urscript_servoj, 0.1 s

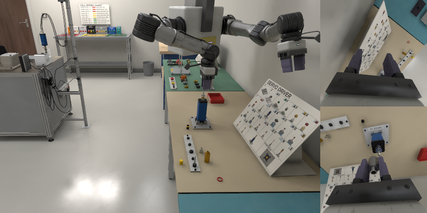R joints 104 50 -120 133 83 -70 -159, 371 -207 233, 0 -1 -100, -88 48 -1, 26. L joints 86 -13 -54 35 44 -90 32, 712 -75 388, 36 -3 -93, -13 -99 -2, 55. Torso joints 436. Base. Camera 1199 -976 633, -78 47 -42, 51 86 0
servoj([1.8168, 0.8687, -2.0998, 2.3247, 1.4474, -1.2206, -2.7779]) # right
rq_move(186) # right
servoj([1.5073, -0.2343, -0.9366, 0.6122, 0.7675, -1.5731, 0.5656]) # left
rq_move(106) # left
set_torso([0.436])
set_base([0.000, 0.000, 0.0000])

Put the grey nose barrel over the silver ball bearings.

servoj([1.8365, 0.8662, -2.1274, 2.3613, 1.4425, -1.2033, -2.9537]) # right
rq_move(255) # right
servoj([1.5121, -0.2357, -0.9355, 0.6079, 0.7687, -1.5743, 0.5636]) # left
set_torso([0.434])
